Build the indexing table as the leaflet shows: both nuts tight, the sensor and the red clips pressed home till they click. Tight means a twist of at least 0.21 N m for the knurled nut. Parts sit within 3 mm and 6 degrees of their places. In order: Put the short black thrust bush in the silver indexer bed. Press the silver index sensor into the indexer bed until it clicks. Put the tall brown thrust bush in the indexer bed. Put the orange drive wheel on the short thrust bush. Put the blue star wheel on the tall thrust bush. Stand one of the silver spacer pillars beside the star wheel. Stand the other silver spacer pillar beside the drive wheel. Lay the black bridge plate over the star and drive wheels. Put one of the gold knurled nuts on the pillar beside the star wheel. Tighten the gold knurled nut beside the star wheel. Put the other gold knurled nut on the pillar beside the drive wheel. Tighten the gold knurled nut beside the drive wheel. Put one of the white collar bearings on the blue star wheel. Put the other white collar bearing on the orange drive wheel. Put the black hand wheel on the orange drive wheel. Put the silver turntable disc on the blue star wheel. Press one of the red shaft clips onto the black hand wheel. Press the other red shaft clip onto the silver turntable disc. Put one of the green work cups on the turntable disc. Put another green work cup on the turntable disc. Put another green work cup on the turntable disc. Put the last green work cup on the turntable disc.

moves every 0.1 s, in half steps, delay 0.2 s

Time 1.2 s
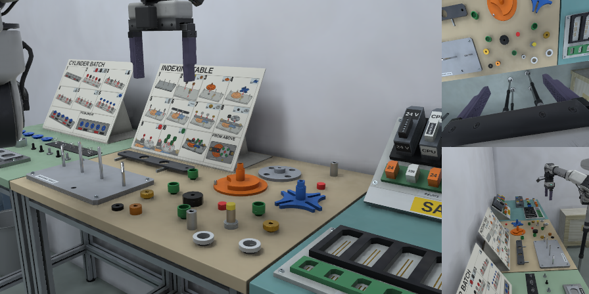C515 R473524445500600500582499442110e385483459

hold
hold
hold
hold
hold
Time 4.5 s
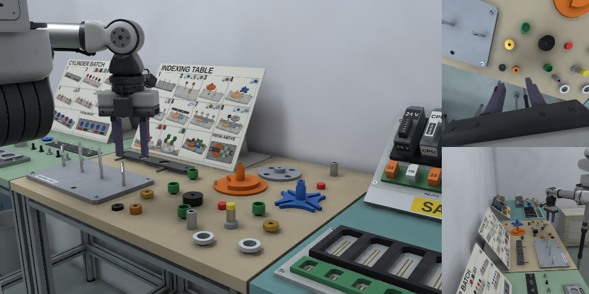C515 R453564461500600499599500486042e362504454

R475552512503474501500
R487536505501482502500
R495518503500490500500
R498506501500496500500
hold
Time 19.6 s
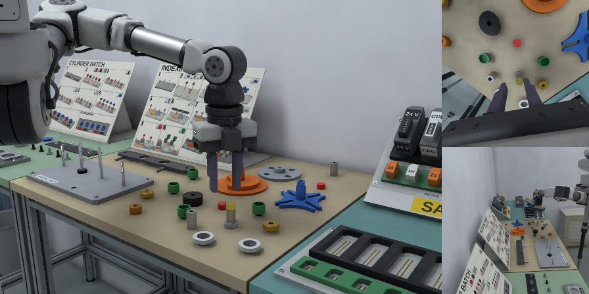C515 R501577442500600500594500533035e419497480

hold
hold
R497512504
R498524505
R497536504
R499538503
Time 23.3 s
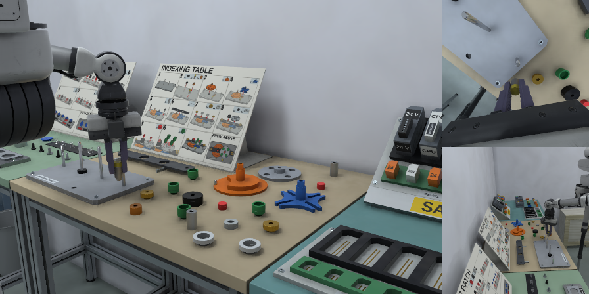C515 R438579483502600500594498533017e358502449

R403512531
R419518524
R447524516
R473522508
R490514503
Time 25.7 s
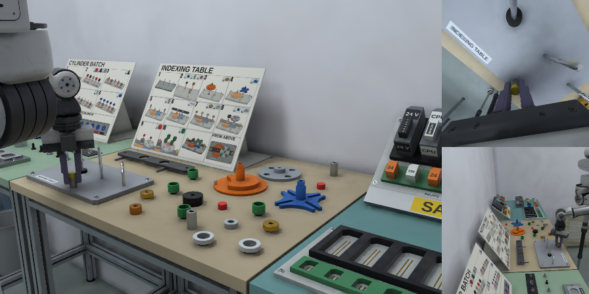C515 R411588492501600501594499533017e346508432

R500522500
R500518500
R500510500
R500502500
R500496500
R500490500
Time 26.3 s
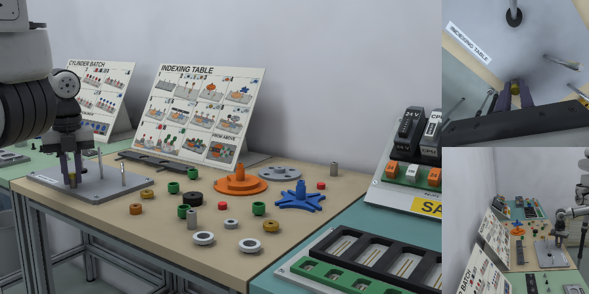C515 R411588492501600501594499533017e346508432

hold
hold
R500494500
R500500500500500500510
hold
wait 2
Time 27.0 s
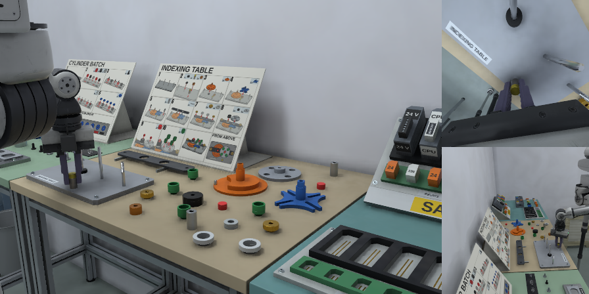C515 R411588492501600501594499533017e346508432

R499498498
R499486498
R503468496
R512452484500502500500
R524446464497504499515
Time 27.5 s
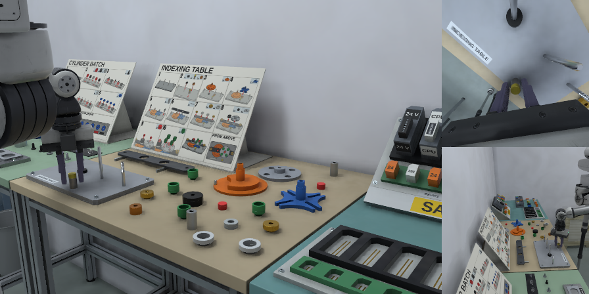C515 R411587492501600501594499533027e346508432

R540462439497506499500
R552486421495506498500
R564504417495508498500
R571508422495508498500
R584510433495508498500
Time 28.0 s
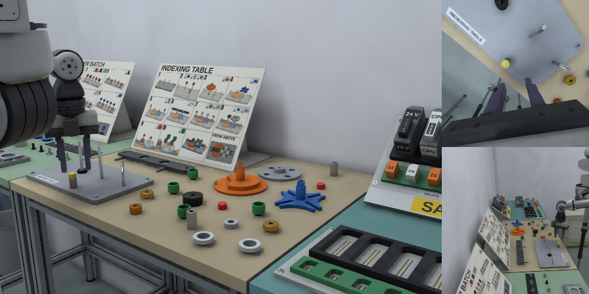C515 R418578480502600499596499529042e346502429

R593510444495508498500
R597512456495508498500
R594514467494508497500
R582520475494510497500
R563526481495508498500
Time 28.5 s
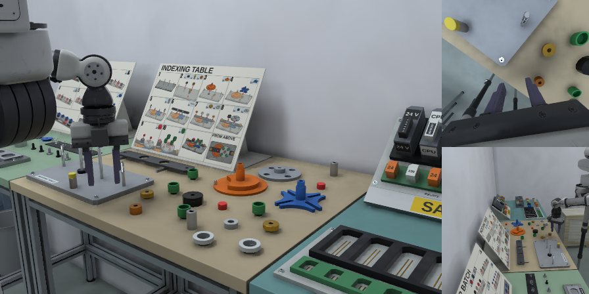C515 R440580464502600495597499523042e354501443

R539528488497506499500
R518524495497504499500
R506514499
hold
hold
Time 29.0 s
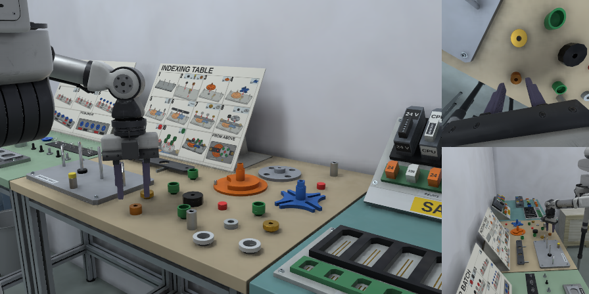C515 R453586459502599490599499517042e365505458

hold
R500508500
R502518499
R502526499
R500528500
R498524501
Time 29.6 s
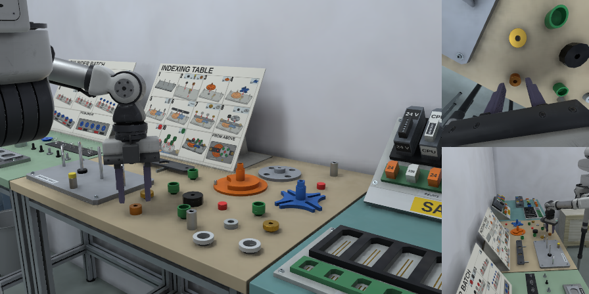C515 R454588459503599490599499516042e365506458

R500516500
R500508500
hold
R500500500
R500500500500500500474
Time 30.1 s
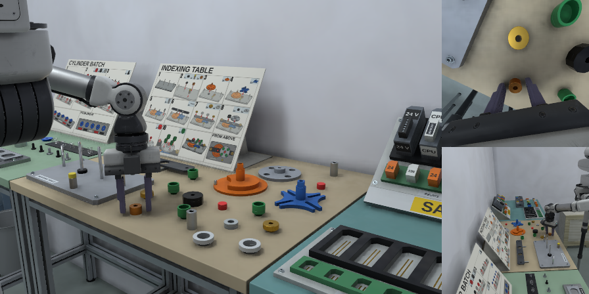C515 R454593459503599490599499516042e366509460

hold
hold
hold
hold
hold
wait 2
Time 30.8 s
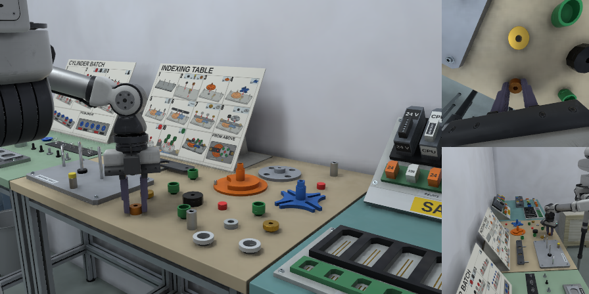C515 R454593459503599490599499516024e366509460

R499484503
R494468510
R480452529
R466446551
R455446568
R450450575
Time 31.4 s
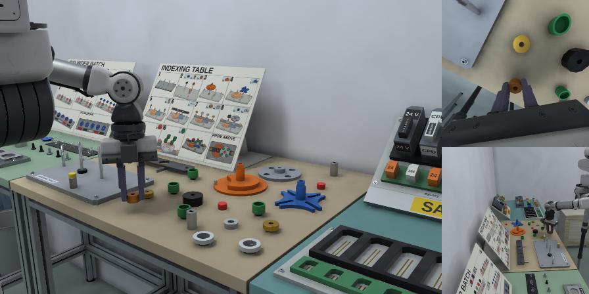C515 R451586463503599490599499516024e364506457

R449454581
R447456582
R447458582
R447460582
R449462581
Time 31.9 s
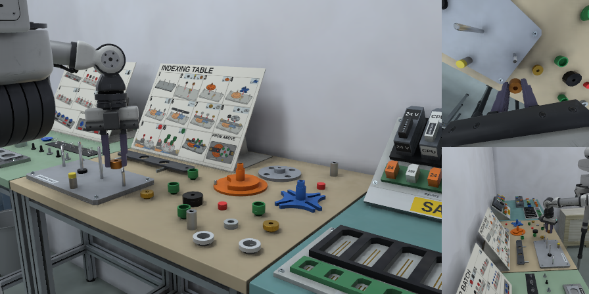C515 R440575481503599490599499516024e358502449

R449466578
R454476571
R463488557
R476502539
R487512521
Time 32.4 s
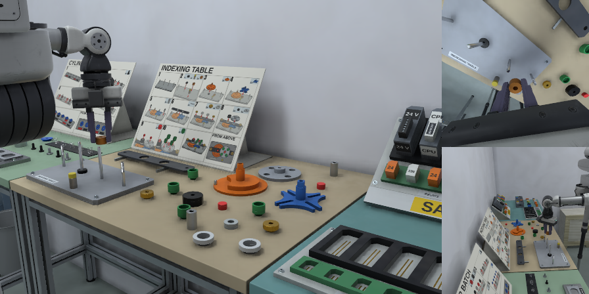C515 R426566503503599490599499516024e357501448

R494512510
hold
R500500500
hold
hold
R500504500
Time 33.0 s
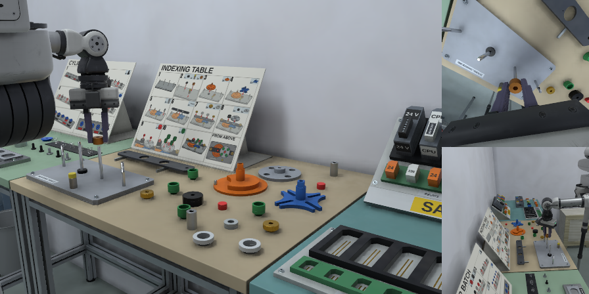C515 R423568507502600491599499516024e358503450

R502508499
R502510499
R500508500
R500508500
R500508500
R500508500
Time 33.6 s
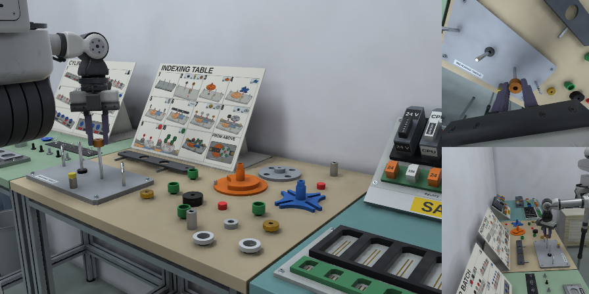C515 R424570507502600490599499516024e358504450

R500508500
hold
hold
hold
R500514500
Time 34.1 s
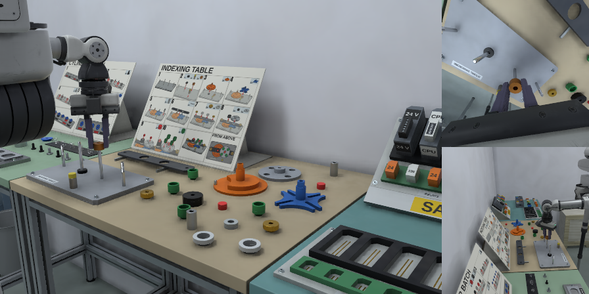C515 R424572507502600491599499516024e358505450

R500532500
R500552500
R500562500
R502564499
R500558500
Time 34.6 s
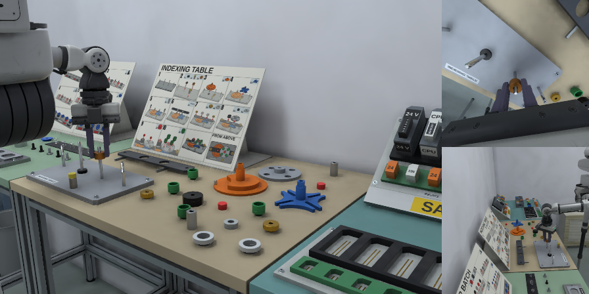C515 R424579507503599490599499516024e358507451

R501544502500500500500
R500528500500500500510
R500514500
hold
hold
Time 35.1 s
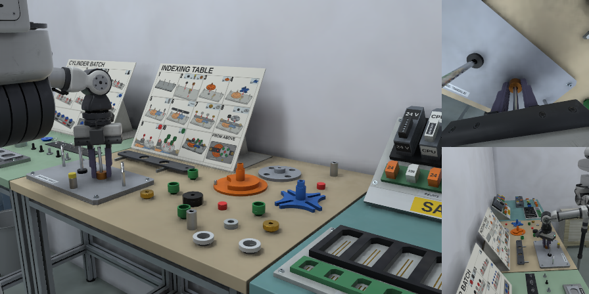C515 R424591507503599490599499516024e358514452

R500500500
hold
R500496500
R500484500
R500464500
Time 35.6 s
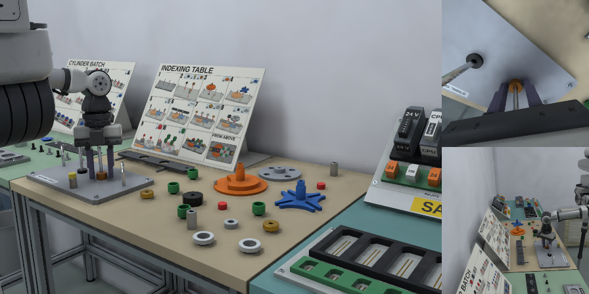C515 R424591507503600490599499516034e358514452

R500434500
R502412499500498500500
R511402494500494500500
R523408487500486500503
R551438472502478499500
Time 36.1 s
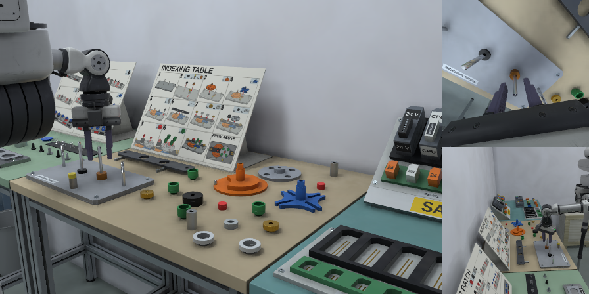C515 R424576507503600491599499517034e358508451

R577474458503472501500e526464513
R598498458503468501500
R605506467503468501500
R608510477503468501500
R610510485503468501500e567502559
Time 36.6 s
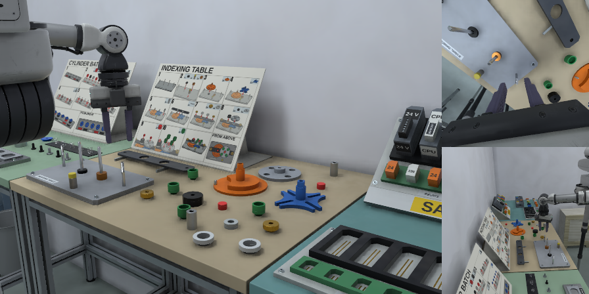C515 R441566499504600493592499539037e362498452

R610508492503468501500e571518563
R610508497503468501500e577516561
R610508501503468501500
R609508504503468501500
R609508504503468501500
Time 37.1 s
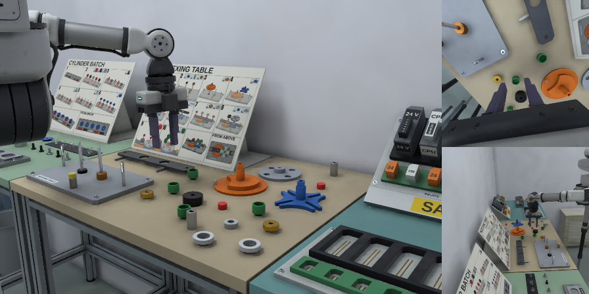C515 R469568496504600496578500563037e380498467

R609510504503466501500
R608512505504466503500
R603516505504468503500
R589520504503470501500
R570524503501470502500
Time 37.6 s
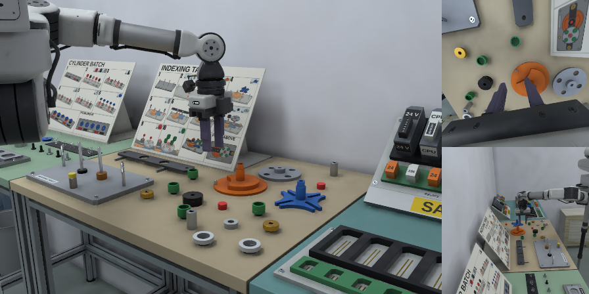C515 R496571497502600499556500583037e405498478

R544526501501474502500
R523522501503482501500
R508514502502492499500
hold
hold
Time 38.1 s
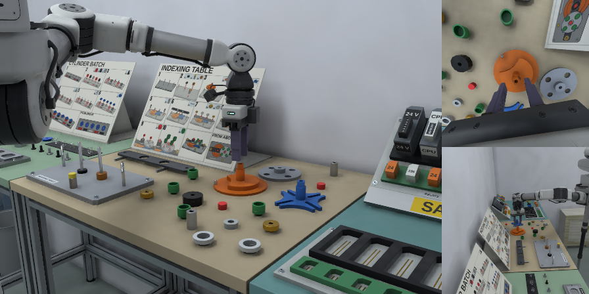C515 R510577497501600500537500593037e422500481

hold
R500508500
R500520500
R500534500
R500540500
R500540500
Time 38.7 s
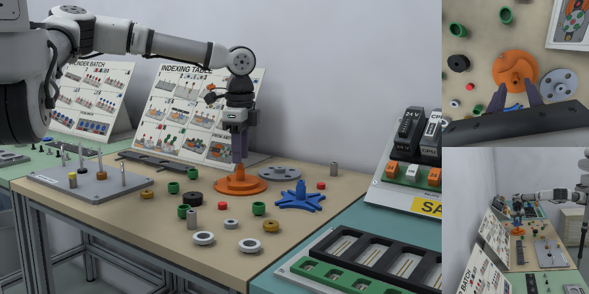C515 R510579497501600500537500593037e422502481

R500536500
R500528500
R500518500
R500508500
R500502500
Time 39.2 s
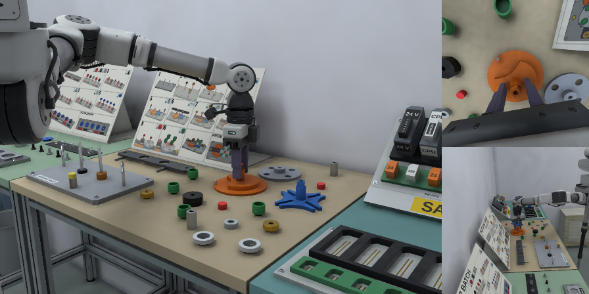C515 R510588497501600500537500593037e423506482

hold
R500500500500500500474
hold
hold
hold
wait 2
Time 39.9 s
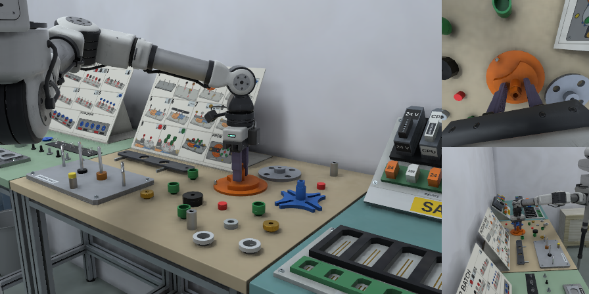C515 R510589497501600500537500593028e423507483

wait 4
R495484503500504500500
R483466507500508500500
R457452517500512500500
R429450525500516500500
R408454532500518500500
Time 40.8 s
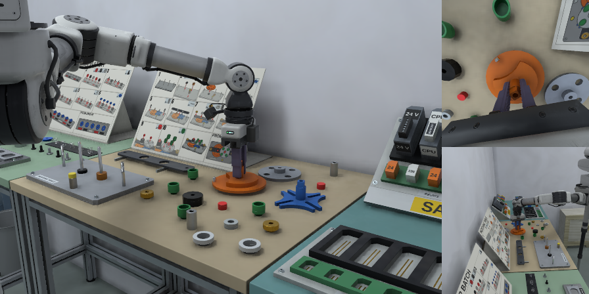C515 R509586498501600500540500592020e422505482

R400460534500518500500
R397466536498518501500
R397466536498518501500
R395468537501518502500
R395468537501516502500
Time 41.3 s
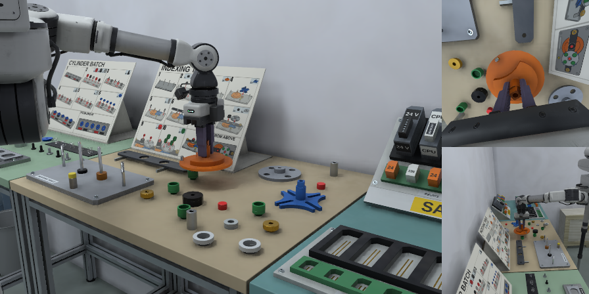C515 R487575506501600500553499585020e402500477

R395468537500516500500
R396468535500518500500
R395468533498518501500
R396468530498518501500
R394468527500518500500
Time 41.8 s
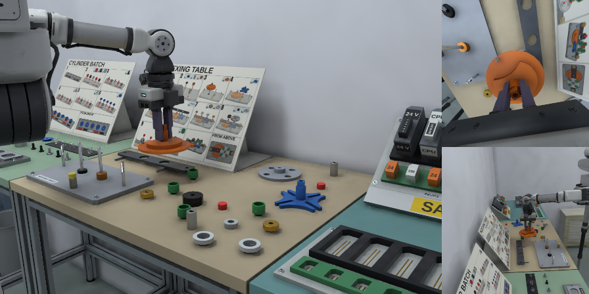C515 R460567515501600500566499575020e383498468

R392468523501518502500
R392466519501516502500
R392468511500516500500
R391474501500518500500
R393484493500518500500
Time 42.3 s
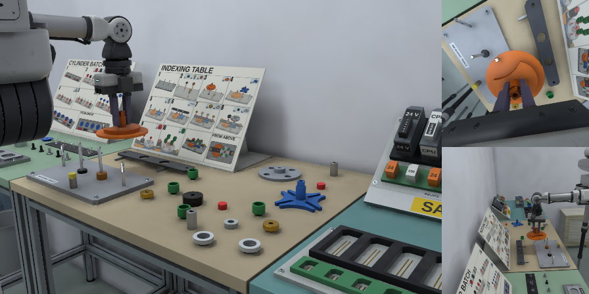C515 R433559522501600500577499564020e369497458

R414508488500518500500
R435530490500516500500
R465538494498514501500
R486530499498510501500
R500516500
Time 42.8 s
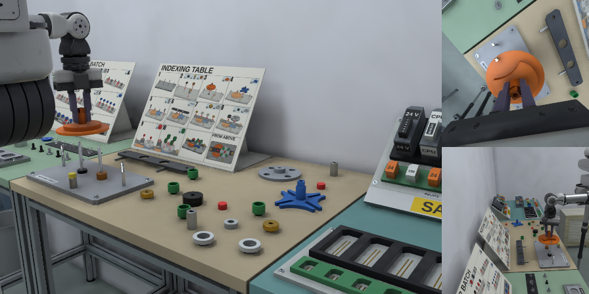C515 R410558521501600501585499552020e357499446

hold
hold
hold
R500500500
R500502500
R500504500502500499500
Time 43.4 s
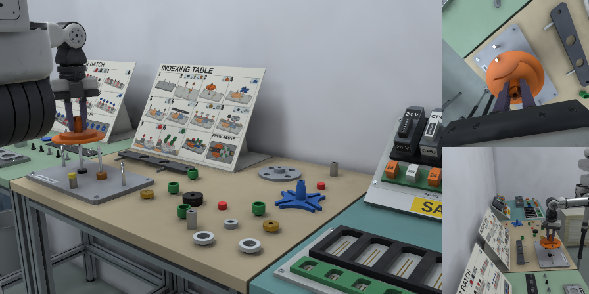C515 R407563521501600500588499547020e356502446

R500506500
R500506500
R500506500e502496499
R500506500
R500506500
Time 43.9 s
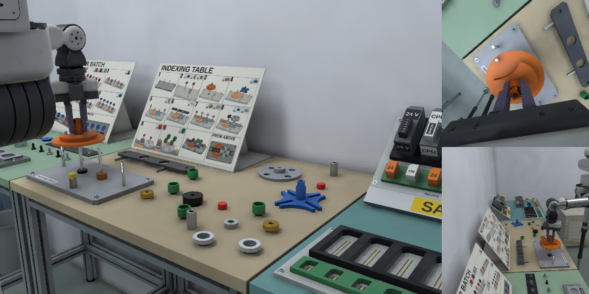C515 R407565521501600501588499547020e355502446

R500508500
R500508500
R500506500
hold
hold
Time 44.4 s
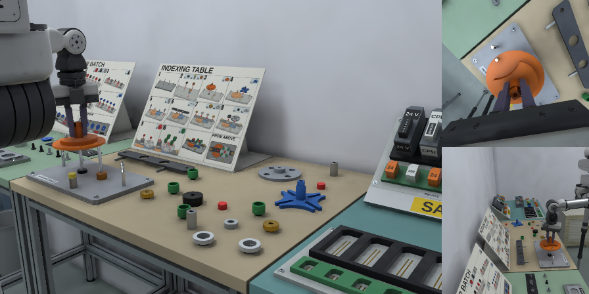C515 R407567521501600501588499547020e355503446

hold
R500512500
R500526500
R500546500
R502554499
R502558499
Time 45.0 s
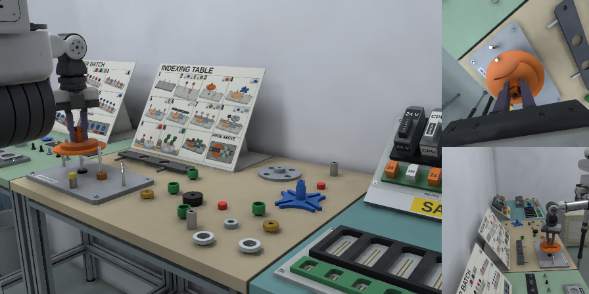C515 R407571521501600501588499547020e355504446

R500550500
R500538500
R500524500500500500511
R500512500
R500504500
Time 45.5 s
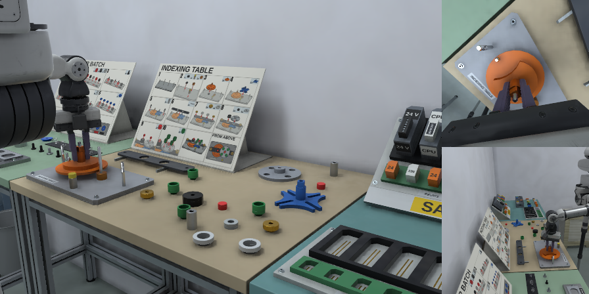C515 R407583521501600501588499547020e355510448

hold
hold
hold
R500496500
R500480500
R500458500
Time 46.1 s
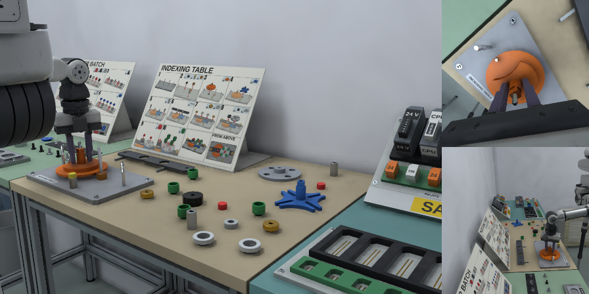C515 R407584521501600501588499547031e355511448

R504428498
R513412495500498500500
R548428483500494500500
R586458469500492500507
R609486461500494500500
